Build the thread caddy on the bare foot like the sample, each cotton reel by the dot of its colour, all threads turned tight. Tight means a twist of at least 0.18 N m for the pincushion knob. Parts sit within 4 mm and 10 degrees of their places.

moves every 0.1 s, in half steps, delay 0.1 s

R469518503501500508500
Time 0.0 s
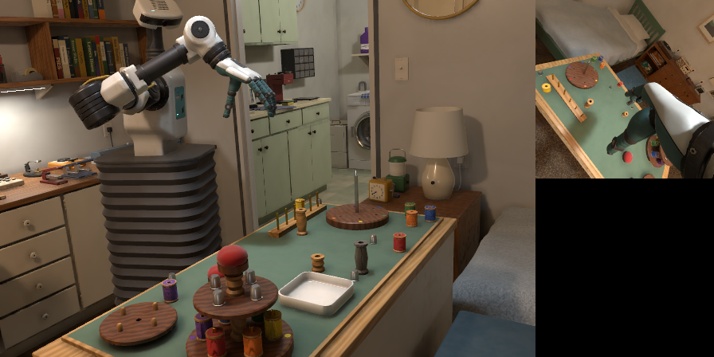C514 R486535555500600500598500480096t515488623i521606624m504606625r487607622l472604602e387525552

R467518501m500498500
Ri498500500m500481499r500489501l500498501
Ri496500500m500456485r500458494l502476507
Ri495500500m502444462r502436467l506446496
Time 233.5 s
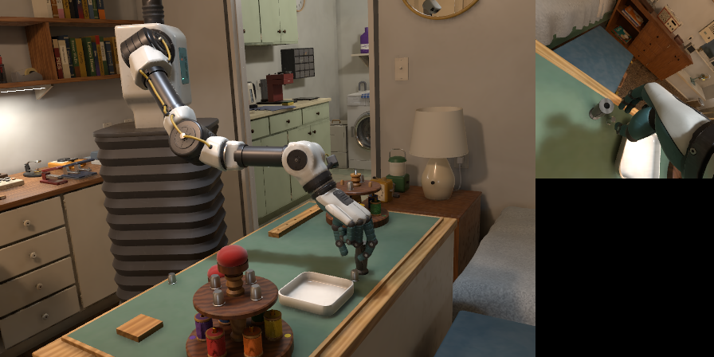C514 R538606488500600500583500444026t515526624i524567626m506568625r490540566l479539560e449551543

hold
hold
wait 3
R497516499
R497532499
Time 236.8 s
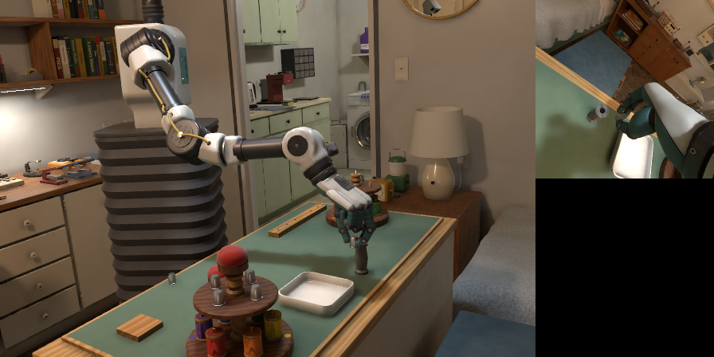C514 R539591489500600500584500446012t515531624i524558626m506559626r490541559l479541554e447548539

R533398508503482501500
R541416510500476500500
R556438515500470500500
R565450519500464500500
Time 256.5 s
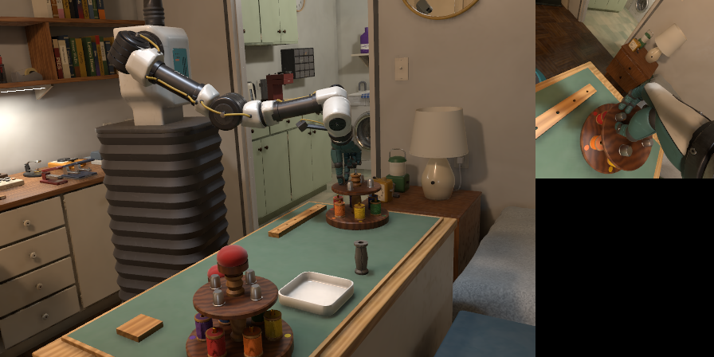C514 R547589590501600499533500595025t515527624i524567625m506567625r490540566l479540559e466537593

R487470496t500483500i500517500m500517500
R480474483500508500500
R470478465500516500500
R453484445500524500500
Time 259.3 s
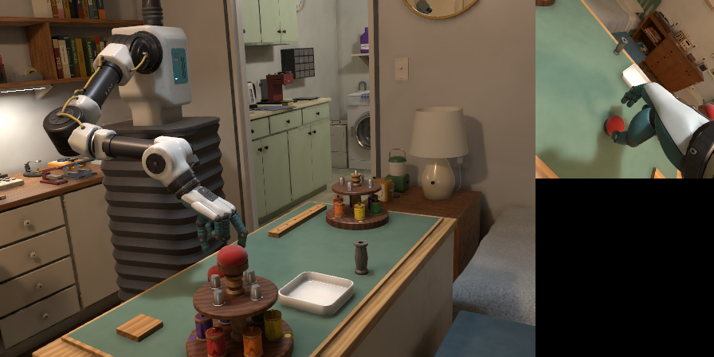C514 R467600493501600500595499469059t515510624i524584625m506584625r490540566l478539560e374539540

hold
hold
R496502499500500500500
hold
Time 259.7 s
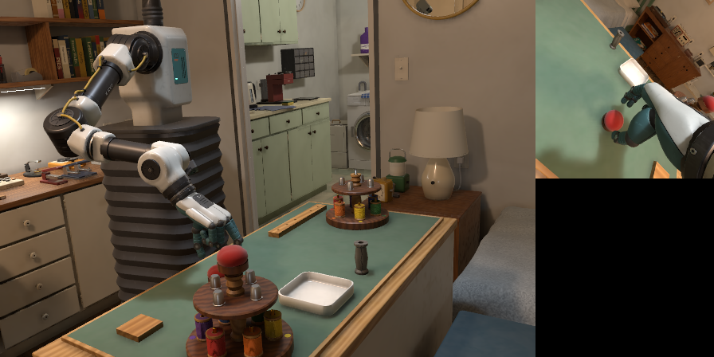C514 R466602492500600500594500467059t515510624i524584625m506584625r490540566l478539560e374539540

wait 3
R494520497
R494538497
R494554497
R497554497t500506500i500495500m500495500
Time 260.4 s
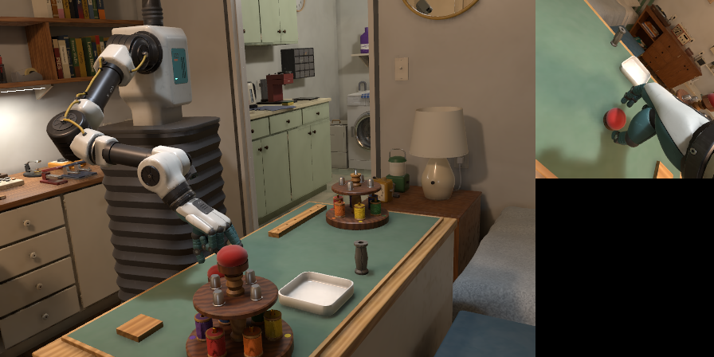C514 R466607492500600500594500467059t515510624i524584625m506584625r490540566l478539560e376544543

R497548497
R496534499t500506500i500495500m500495500
R496520499t500504500i500495500m500495500
Rt500504500i500495500m500495500
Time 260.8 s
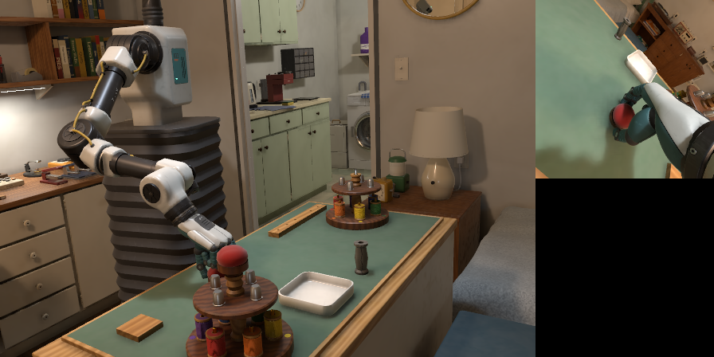C514 R466614492500600500594500467047t515516624i524578625m506578625r490540566l478539560e379548546

Ri500495500m500495500
Rt500501500i499500500m500499500
Rt501512498i499496499m500496498r500500499l501500499
Rt502524495i499490498m500491497r500500497l501500497
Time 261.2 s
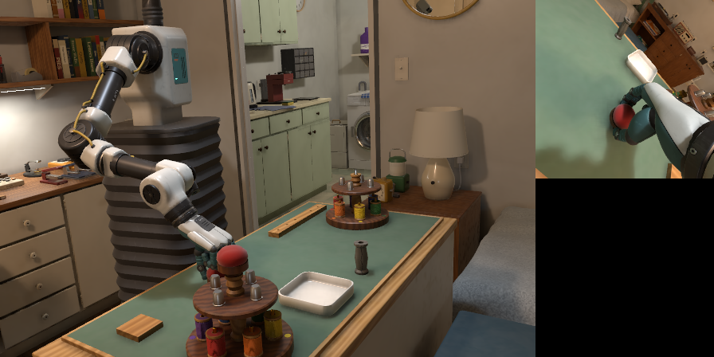C514 R466614492500600500594500467045t515516624i523576625m506576625r490540566l478539560e379548546

Rt502531492i499486497m500486496
R497496497t502529492i499486497r500500497
R497486497t502529492i498484497m500484496r500500497l501500497
R503474500500496500500
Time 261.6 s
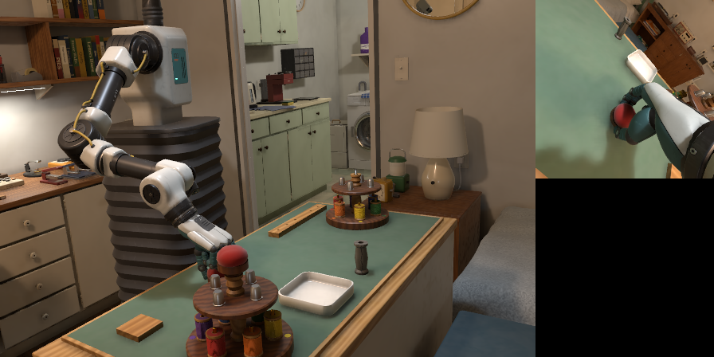C514 R466613492500600500594500467041t515519624i524575625m506576625r490540562l479539556e379548546

R510468504500492500500r500500497
R524460507500482500500r500500497l500500498
R540450511501474499500
R555442515501466499500
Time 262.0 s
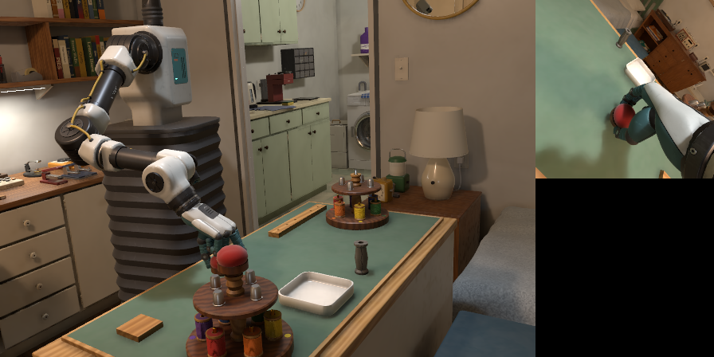C514 R470605493500600500597500477041t515519624i524575625m507575625r491540559l479539554e380545543

R561436518500462500500t503530492r499501498l500501498
R565434519500458500500
R565432519500458500500
R567432520503458500500
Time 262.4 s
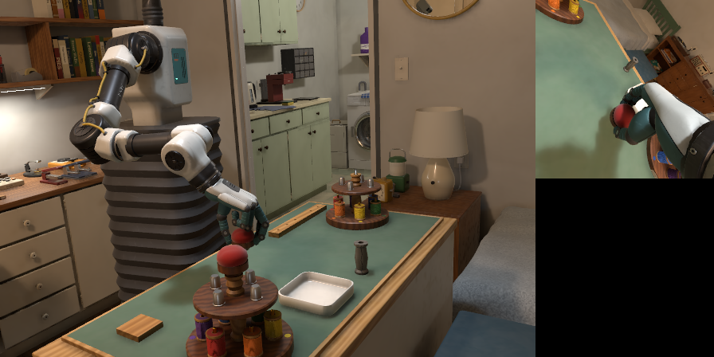C514 R483592497500600500600500503041t515518624i524574625m507575625r490541557l479540552e393545541

R565432519500458500500i499485497r500502499l500501499
R562436519500460500500
R557440519500462500500
R548450516501468499500
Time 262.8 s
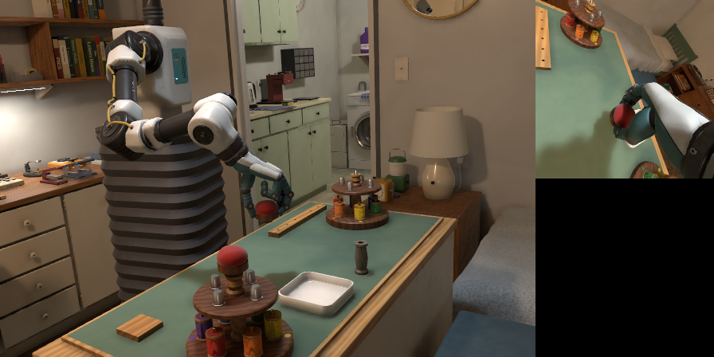C514 R496579501500600500595500530041t515518624i525574625m507575625r490542556l478541551e412543541

R541460512501472499500
R530474510500480500500
R521486507500486500500
R509496503500492500500
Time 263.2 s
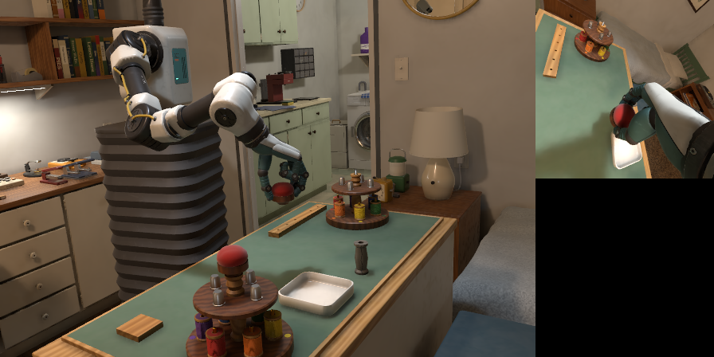C514 R504573503500600500590500544041t515518624i525574625m507575625r490542556l478541551e424539542

R501502501
hold
hold
hold
R496502499
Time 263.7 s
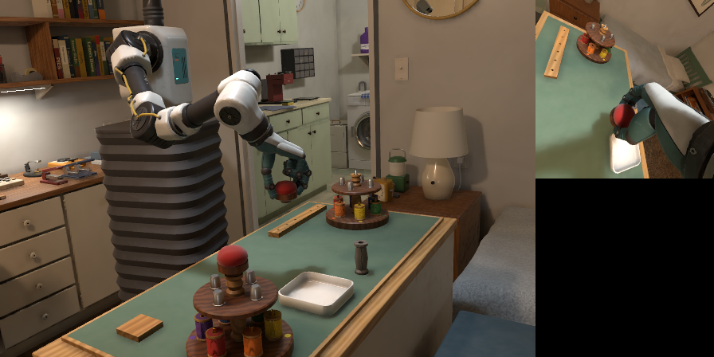C514 R504573503500600500589500546041t515518624i525574625m507575625r490542556l478541551e425539542

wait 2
R494502500
hold
Rt504530492l500501500
hold
R496502499
B500500501
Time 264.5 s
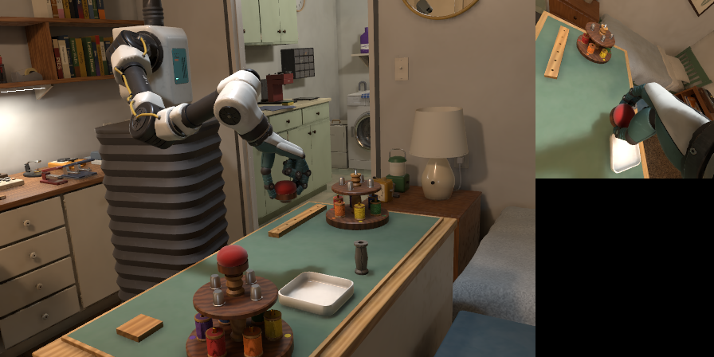C514 R504573504500600500589500546041t516518624i525574625m507575625r490542556l478542551e425539542

B499502508
B498505521
B496509536
B494512550
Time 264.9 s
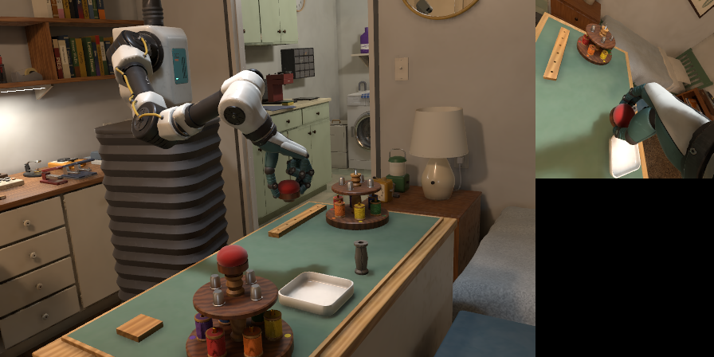C514 R509573508500600500587499549041t516518624i525574625m507575625r490542556l478542551e431539545

B492515562
B491516570
B490517575
B490518576
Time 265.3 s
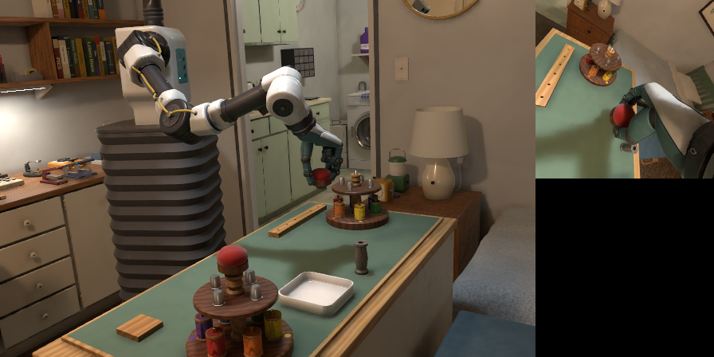C514 R532572536500600500577500564041t516518624i525574625m507575625r490542556l478542551e449539558

B491518573
B491516569
B492514560
B494511548
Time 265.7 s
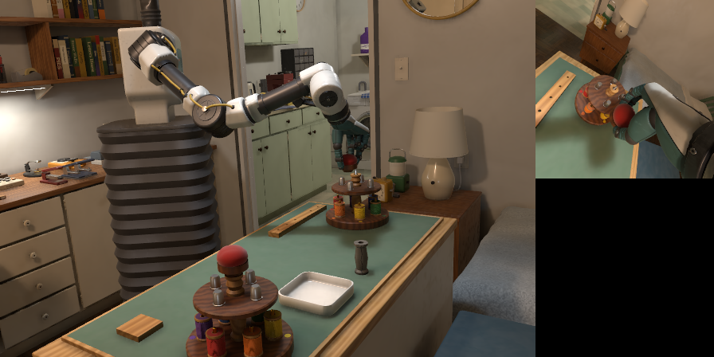C514 R551572571500600500562500578041t516518624i525574625m507575625r490542556l478542551e464539575

B496508532
B498504518
hold
hold
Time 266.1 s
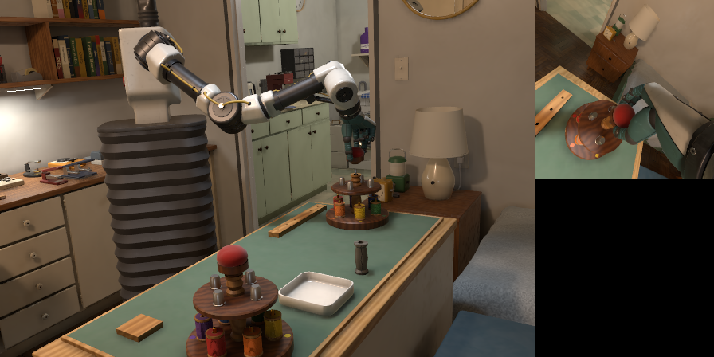C514 R557572586500600500556500583041t516518624i525574625m507575625r490542556l478542551e469539581

hold
hold
hold
R496500499
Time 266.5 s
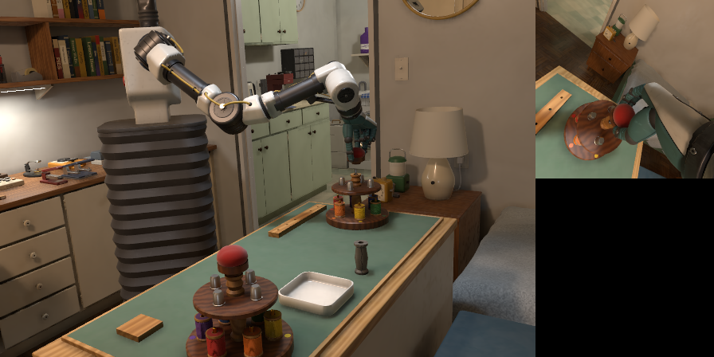C514 R557573586500600500556500583041t516518624i525574625m507575625r490542556l478542551e469539581

hold
hold
hold
hold
hold
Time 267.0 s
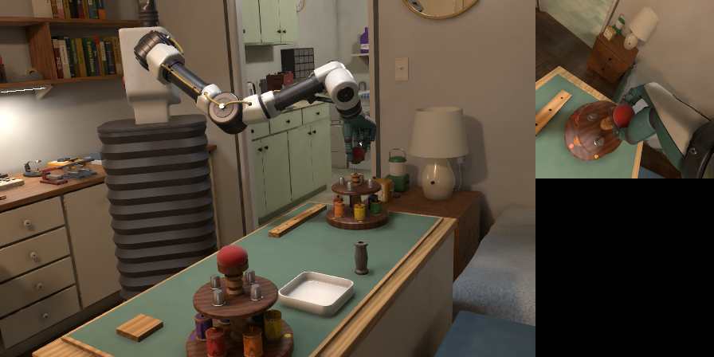C514 R557572586500600500556500583041t516518624i525574625m507575625r490542556l478542551e469539581

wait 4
R497504497
R496508495
R496512493
R494514493
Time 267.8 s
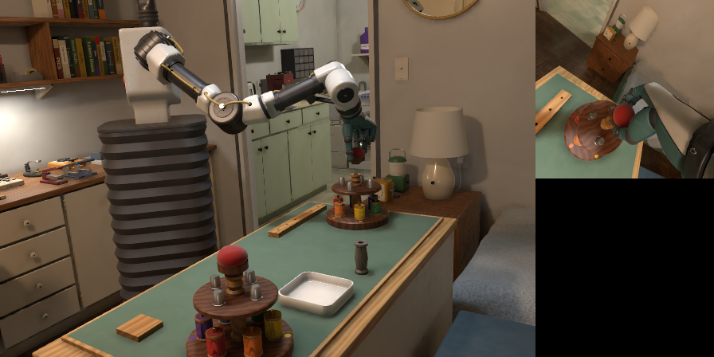C514 R557573585500600500556500583041t516518624i525574625m507575625r490542556l478542551e469539581

R494514493
R494514493
R496514493
R496512495
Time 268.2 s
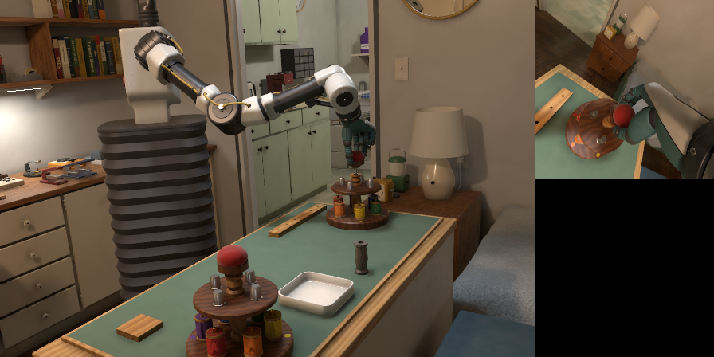C514 R556576585500600500556500583041t516518624i525574625m507575625r490542556l478542551e468539581

R498510499
R498510499
R497510497
R497512497500502500500
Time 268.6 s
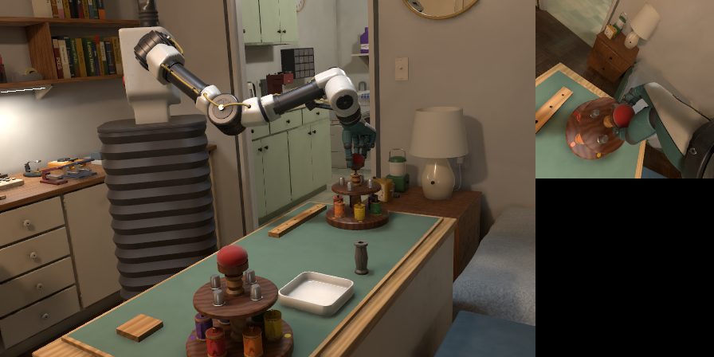C514 R556577585500600500556500583041t516518624i525574625m507575625r490542556l478542551e468540581

R497512497
R497514497
R497510497
hold
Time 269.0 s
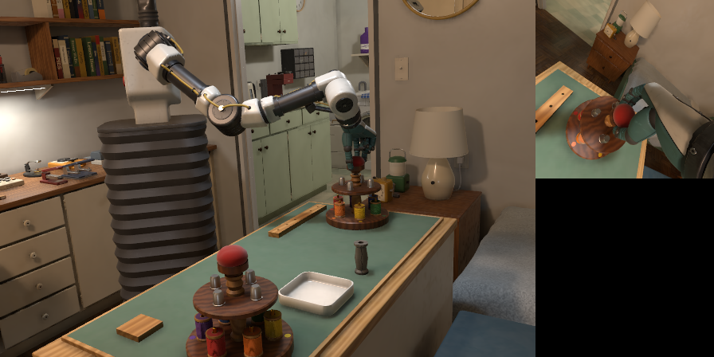C514 R556579585500600500556500583041t516518624i525574625m507575625r490542556l478542551e468540582

hold
R497504497500526500500
R497504497500556500500
R495504497500584500500t501530492m499486496
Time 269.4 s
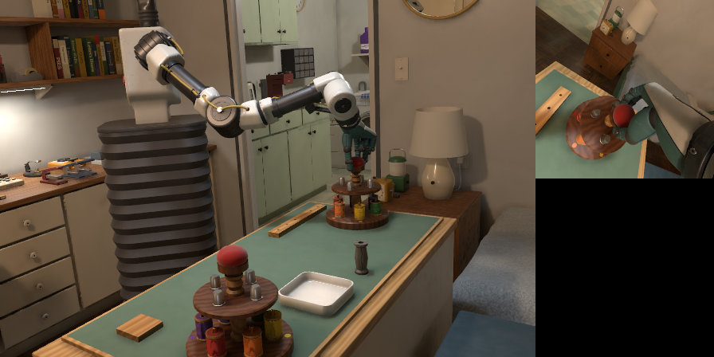C514 R556579585500600500569500572041t516518624i525574625m507575625r490542556l478542551e464543580

R495504497500598500500
R496504499500610500500
R498504499500614500500
R497504497500618500500
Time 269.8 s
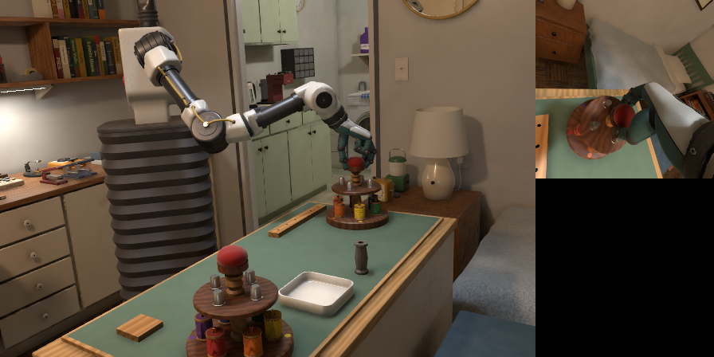C514 R556579585500600500599500512041t514519624i525574625m506576625r490542556l478542551e454554583

R497504497500622500500
R497504497498624501500t504530492
R497504497499626502500
R497504497499624502500
